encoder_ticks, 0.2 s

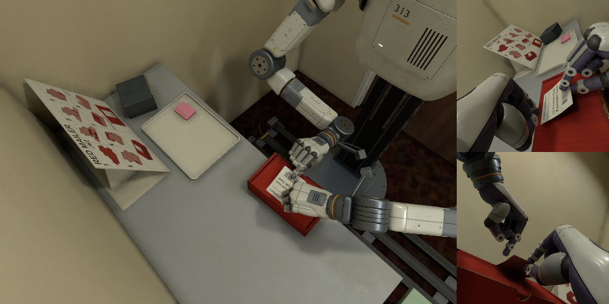R joints 28 24 -99 104 -78 -97 106, 431 -26 920, 93 3 -38, 38 -8 92, 0, tips 15 42 124, 16 53 125, 6 45 65, -10 42 58, -21 41 52. L joints 26 32 -42 107 -113 50 151, 493 16 926, 13 -34 -93, -35 86 -37, 0, tips 21 -44 80, 17 -48 125, 6 -43 74, -10 -40 66, -23 -39 60. Torso joints 765. Base. Camera 760 143 1725, -27 -39 -88, -74 67 -8
2369,2322,927,3235,1157,939,3254,0,15,42,124,16,53,125,6,45,65,-10,42,58,-21,41,52,2349,2410,1575,3265,761,2621,3771,0,21,-44,80,17,-48,125,6,-43,74,-10,-40,66,-23,-39,60,765,0,0,2048

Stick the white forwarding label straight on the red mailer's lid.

2363,2329,936,3260,1194,952,3231,0,15,46,123,17,47,123,6,44,66,-10,42,59,-21,41,52,2351,2376,1558,3247,726,2616,3783,0,21,-44,81,18,-48,125,6,-44,74,-10,-40,66,-22,-39,60,764,0,0,2048
